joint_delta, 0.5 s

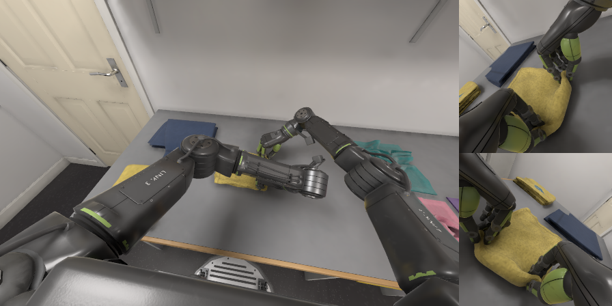R joints 70 17 -70 42 111 -84 -83, 549 -82 822, -12 10 -99, -22 97 12, 3, tips 15 39 125, 22 55 127, 6 57 125, -12 48 121, -28 50 109. L joints 74 -14 -100 79 49 -116 148, 428 -85 822, 15 2 -99, -56 -82 -10, 2, tips 16 -35 125, 22 -51 126, 4 -53 124, -12 -44 119, -28 -49 110. Torso joints 380. Base. Head 9 49. Camera 100 10 1346, 65 10 -75, 15 -99 0

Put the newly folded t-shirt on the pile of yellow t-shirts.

R527515504555503488557497t507546472i496472486m499486493r500500500l500501500 L586512485553602503537498t506454473i496528486m501510496r500501500l500500500 B500500500 E501500
